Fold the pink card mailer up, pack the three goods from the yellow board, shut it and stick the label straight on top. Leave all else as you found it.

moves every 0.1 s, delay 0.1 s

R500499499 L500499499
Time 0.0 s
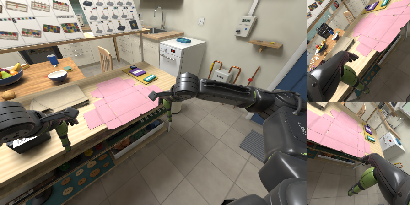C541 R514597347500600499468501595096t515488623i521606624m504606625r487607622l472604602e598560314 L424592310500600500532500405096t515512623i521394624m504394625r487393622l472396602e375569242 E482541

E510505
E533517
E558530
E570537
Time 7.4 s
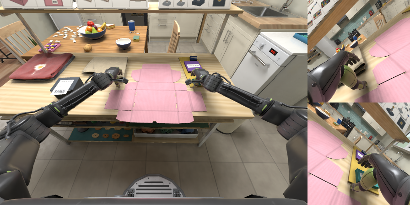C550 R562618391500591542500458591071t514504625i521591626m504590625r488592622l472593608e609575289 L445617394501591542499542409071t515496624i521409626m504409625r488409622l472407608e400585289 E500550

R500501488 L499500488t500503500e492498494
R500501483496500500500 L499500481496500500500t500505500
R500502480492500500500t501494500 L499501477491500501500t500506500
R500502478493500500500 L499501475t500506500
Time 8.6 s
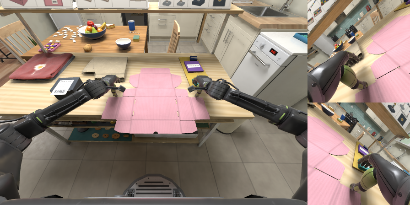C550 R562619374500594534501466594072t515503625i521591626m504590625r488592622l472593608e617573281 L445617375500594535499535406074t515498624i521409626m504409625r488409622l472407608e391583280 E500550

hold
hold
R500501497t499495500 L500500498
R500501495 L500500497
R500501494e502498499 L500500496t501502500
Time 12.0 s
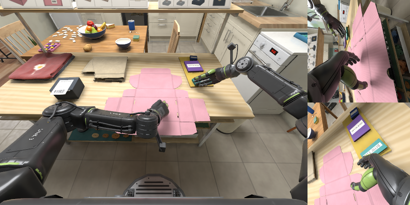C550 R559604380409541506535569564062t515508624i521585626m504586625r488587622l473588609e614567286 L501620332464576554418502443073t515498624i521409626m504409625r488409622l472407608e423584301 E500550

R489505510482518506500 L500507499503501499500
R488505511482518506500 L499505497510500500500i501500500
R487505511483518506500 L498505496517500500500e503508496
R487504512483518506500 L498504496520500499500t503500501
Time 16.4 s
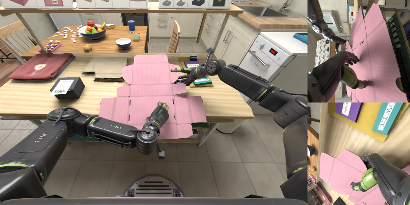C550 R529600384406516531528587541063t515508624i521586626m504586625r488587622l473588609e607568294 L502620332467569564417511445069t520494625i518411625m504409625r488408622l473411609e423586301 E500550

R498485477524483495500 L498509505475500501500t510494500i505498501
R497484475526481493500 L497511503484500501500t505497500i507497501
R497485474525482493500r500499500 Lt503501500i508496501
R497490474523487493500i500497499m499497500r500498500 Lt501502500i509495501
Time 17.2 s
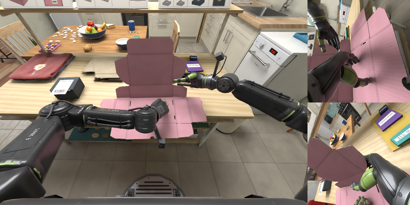C550 R528592362403523507515534593063t515508624i521585625m503586626r488587622l473588609e620570278 L502619333468581549417502444067t523493625i519412625m504409625r488408622l473410609e421582303 E500550

R497499475520494494500i500498500 Lt492505499i509493500
R497502475518495493500 Lt493504499i510493500
R498506474515496493500m501498499 Li510493500
R498507474514496493500 Lt499500500
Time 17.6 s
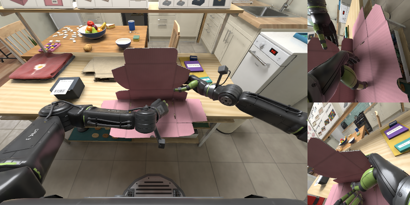C550 R527593351405531507510507599061t515508624i521584625m504585626r488586622l473588609e624573270 L502620333468581549417502444074t514499624i520411626m504409625r488408622l473410609e421583302 E500550

R498508475513496493500i500501500
R498510478511497494500i500502500r500497500 Lt501498500i510493499
R498513480508497495500
R499514480507497495500m499500500
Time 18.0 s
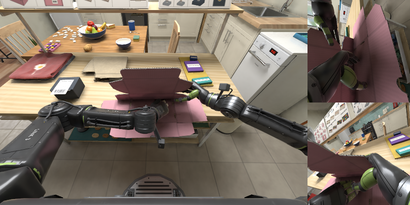C550 R527597341408538509504488599062t515508624i521585625m505585625r488588622l472589609e626578262 L502620333469581550418503444072t514497624i520410625m504409625r488408622l473410609e421583302 E500550

R499512485504498496500
R499503501498500500500r499495500
R500493516494502504500m500501500
R500488523492503505500 Li508498500
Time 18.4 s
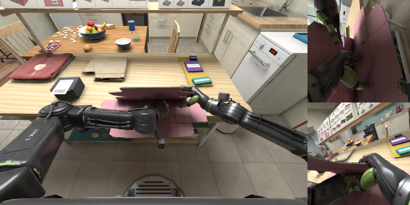C550 R527598341408539509504487599062t515508624i521585625m504585625r488585622l473588609e626578262 L502620333469581550417503444074t514497624i522406625m504409625r488408622l473410609e421583302 E500550

R500489524490503505500r499498500
R501491529487503505500r499499500e496478525 Li508499500
R501493533484503505500 Li507499500
R501494535483504505500 Li507500500
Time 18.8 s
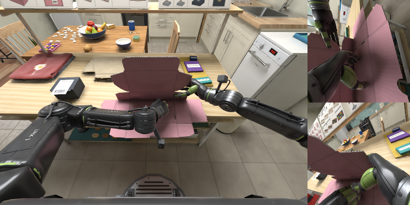C550 R527594353406533506509506599062t515508624i521585625m504585625r487584622l473588609e623570273 L502620333469581550417503444074t514497624i522407625m504409625r488408622l473410609e421583302 E500550

R501496533483504504500r500501500 Li507500501
R500500530483503503500r501502500 Li506500501
R500504528484502501500 Li506501501
R500506527485502500500
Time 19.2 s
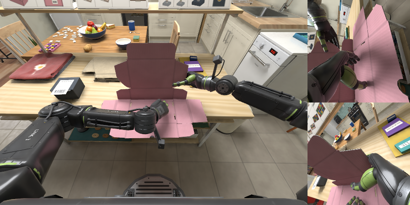C550 R527594365405531502512531594062t515508624i521585625m504585625r487585622l473588609e618567283 L502620333469581550417503444073t514497624i522407625m504409625r488408622l473410609e421583302 E500550

R507505523487501499500 Li506501500
R526504513495497495500 Li506502500
R545503504502494492500
R554503500505492491500 Li505502501
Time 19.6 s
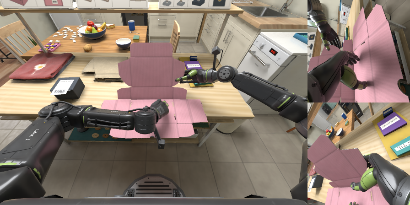C550 R538597371407537496511539592062t515508624i521586625m504585625r488586622l473588609e617567284 L502620333470581550417503444073t514497624i522407625m504409625r488408622l473409609e421583302 E500550

R546502500504493492500 Li505503501
R525501500502496495500e505496495
hold
hold
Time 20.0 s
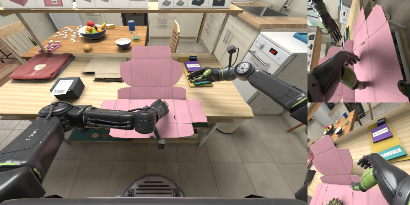C550 R550597371410544491508534594062t515508624i521586625m504585625r488586622l473588609e618566281 L502620333469581550417503444073t514497624i521408625m504409625r488408622l473409609e421583302 E500550

Li505503501
hold
Li505504501
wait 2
R500500492507494494500t500506500i500494500m500492500r500495500l500494500 L496496499i505504501
R502500484514489487500m500490500 L495483500495500504500i505505501
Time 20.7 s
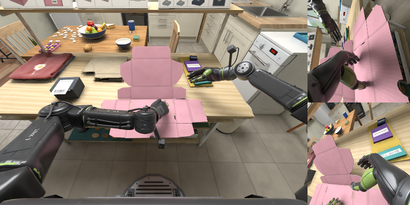C550 R550597371411545491507533594062t515508624i521585625m504585625r488585622l473588609e619566280 L502620333469581549417502444073t514497624i521407625m504409625r488408622l473409609e421582302 E500550

R503499480516487485500i500495500m500495500r500495500l500495500 L492483506490507500500
R503498478516486485500t500504500i500495500m500496500r500495500l500495500 L489490512484514496500i497499499
R502499477516486485500t500504500i500495500r500495500 L486496515481517494500i496497499
R502499478516487485500t500504500 L486496517480518492500i496497499
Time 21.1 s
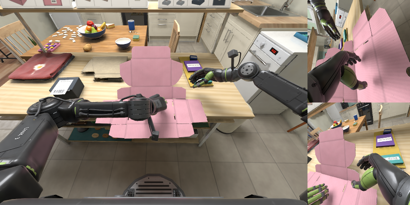C550 R552598362425566488492510599047t515515624i521578625m504576625r488578622l473579609e623564274 L499615335476589538410495456071t514497624i524412626m504409625r488408622l473409609e411575301 E500550

R503500479515487486500t500504500 L487497517480518492500
R501500477516486486500t500511498i500494499m500497499 L487496518480517492500
R491503469518485488500t500502500i500498500m500499500 L487497518480517492500
R479506461519484489500t500498500i500501500m500501500 L489499516482516492500
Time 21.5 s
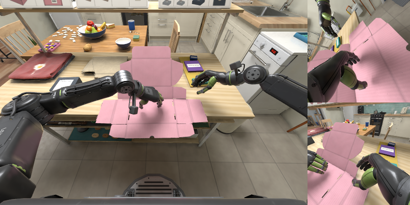C550 R554599353443582493472489595035t515523623i521572625m504574625r488576622l473578609e627563267 L494615342494599513402496482072t515497624i521409625m504409625r488408622l473409609e407571299 E500550

R474507457520483490500t500495501 L494508508489511494500
R473507456521483490500 L498516502
R474508455521483490500 L499515499
R474508456520483491500 L499510498
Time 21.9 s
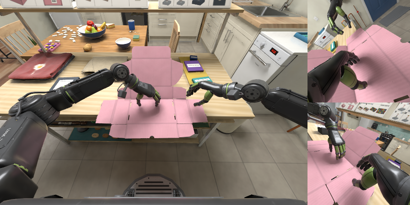C550 R544603335457590507447468578041t515519624i521575625m504575625r488576622l473578609e631562258 L493619345502600500400502495072t515497624i521409625m504409625r488408622l473409609e410574300 E500550

R474508456520483491500 L499508499
R475509459519484492500 L499511499t501500501
R479508468514491498500 L498511499
R483507477509497505500
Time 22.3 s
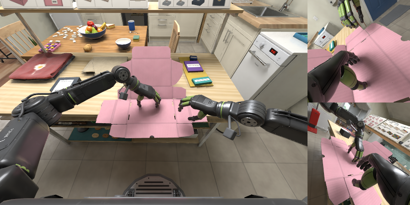C550 R534607318464590524427456552041t515519624i521575625m504575625r488576622l473578609e632563254 L493620346501600501400501495074t515499624i521409625m504410625r488408622l473409609e410575301 E500550

R485506482507499509500
R486506483506499510500 Lt501498500
R486506483506499509500 Lt500497500
R487506485506500508500 Lm499498500
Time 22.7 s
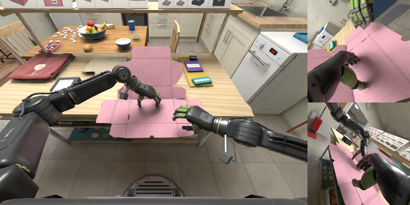C550 R527609310452581532433442546041t515519624i521575625m504575625r488576622l473578609e632571247 L493620346501600501400501495074t515499624i521409625m504410625r488408622l473409609e410574301 E500550

R488506485505500508500 Lm499498501
R487507483506500509500 Lt501496501m499498501
R485509480508500510500 Lt501496501
R483511476508501512500
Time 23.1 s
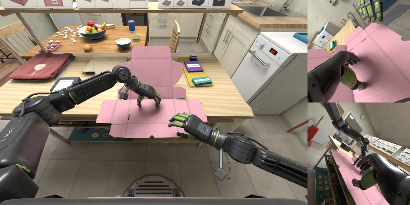C550 R522611302442571540441429539041t515519624i521575625m504575625r488576622l473578609e626587234 L493620346501600501400501495074t515498624i521409625m504410625r488408622l473409609e410574301 E500550

R483515483508503512500
R486521494508506510500 Lt501496501m499498501
R487525501507507509500
R488526503506508509500 Lt501496501m499497501
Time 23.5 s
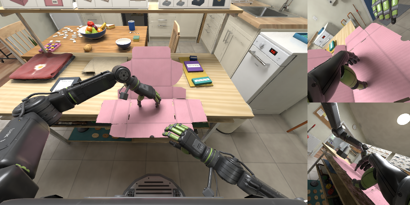C550 R515617297434555551456416533041t515519624i521575625m504575625r488576622l473578609e610605215 L493620346501600501400501495073t515498625i521409625m504410625r488408622l473409609e410575301 E500550

R487517508504506506500
R485506515 Lt501496500
R485499521500500500500 Lt502496500
R486497522 Lm500498500
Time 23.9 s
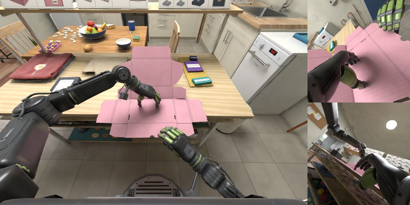C550 R509623302434547559465412531041t515519624i521575625m504575625r488576622l473578609e600614215 L493620346501600501400501495073t514497625i521409625m504409626r488408622l473409609e411575301 E500550

R490498515
hold
hold
R500499501
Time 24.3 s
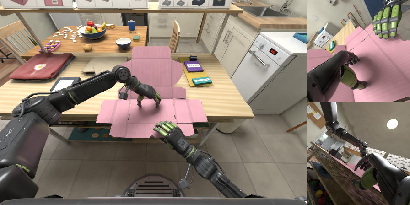C550 R506622306434547558464412531041t515519624i521575625m504575625r488576622l473578609e598616219 L493620346501600501400501495073t515497624i521409625m504409625r488408622l473409609e411574301 E500550

hold
R500498501t500505500i500496500m500496500r500495500l500495500
R500492502498500498500
R500486503496500496500t500505500i500496500m500496500r500495500l500495500
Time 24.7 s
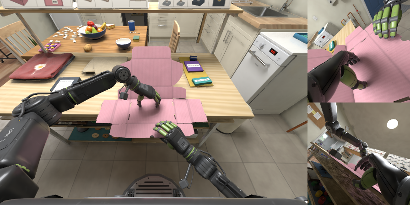C550 R506622306434547558464412531037t515521624i521573625m504573625r488573622l473575609e599615220 L493620346501600501400501495073t515497624i521409625m504409625r488408622l473409609e411574301 E500550

R500482503495500495500t500499500i500496500m500496500r500496500l500496500
R499480506494501494500t500501500i500501500m500501500r500496500l500496500
R498475513493503492500t500514497i500496499m500499499
R498472519492506492500t501530492i500489497m500495498
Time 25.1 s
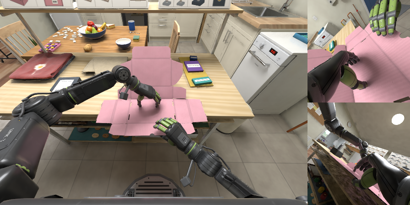C550 R506615308439558555457418539037t516519625i521570625m504571625r488568622l473570609e605613230 L493620346501600501400501495073t515497624i521409625m504409625r488408622l473409609e411574301 E500550

R498476524493509494500t503543483i499481494m501490497e496502539 Lm500499501
R498482527496510496500t503537484 Lt502495501
R499490524500511499500t497489503i500509503m500502502r500499500l500499500
R499495520504510502500t494484505i501510504r500501500l500501500
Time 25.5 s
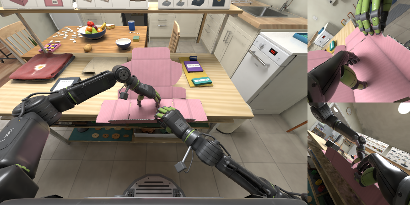C550 R506607318452567556457426551006t521539620i520559623m505562622r488567622l473569609e601616241 L493620346501600501400501495073t515498624i521409625m503409626r488408622l473409609e410574301 E500550

R499498519505510503500t492483505i502511504 Lm501499500
R501503518505510503500t493490502i501503501
R501506517505509503500t493495500i500499499 Lm501501500
R501509516506509503500t493498500 Lm501501500
